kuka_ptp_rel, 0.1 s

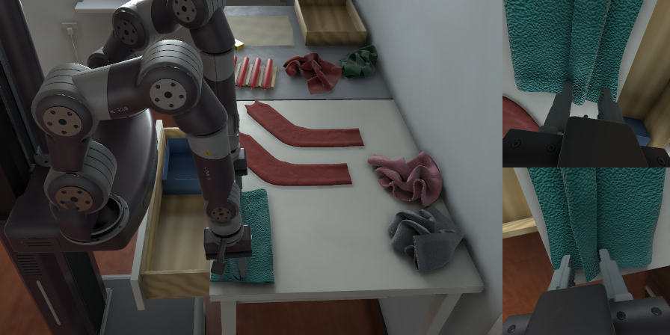R joints 1 7 55 110 2 3 -93, 324 -194 161, 8 0 -100, 100 0 8, 36. L joints -29 35 13 128 -68 2 8, 323 47 162, 6 0 -100, -100 -1 -6, 36. Torso joints 666. Base. Camera 316 -795 1015, 5 74 -67, 100 -5 2

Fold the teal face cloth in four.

R: PTP_REL {A1 0.00, A2 -0.98, A3 0.94, A4 0.62, A5 0.78, A6 -0.58, A7 -0.78}
L: PTP_REL {A1 -0.49, A2 -2.56, A3 4.02, A4 -1.46, A5 -0.18, A6 0.03, A7 0.67}
L: GRIP(36.1)
